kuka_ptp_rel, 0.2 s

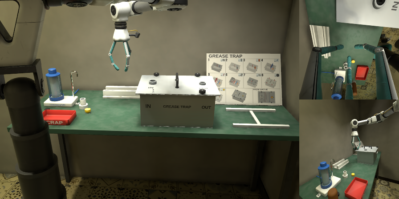R joints 75 72 -86 96 -96 81 67, 473 -388 238, 0 -1 -100, -74 67 0, 43, tips 0 -28 199, 24 14 199, -24 14 199. Torso joints 483. Base. Camera -843 -244 610, 90 -19 -39, -22 -98 -1

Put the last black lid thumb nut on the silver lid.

PTP_REL {A1 -0.16, A2 -4.02, A3 -0.14, A4 0.96, A5 -1.24, A6 0.30, A7 -10.84}
GRIP(42.9)
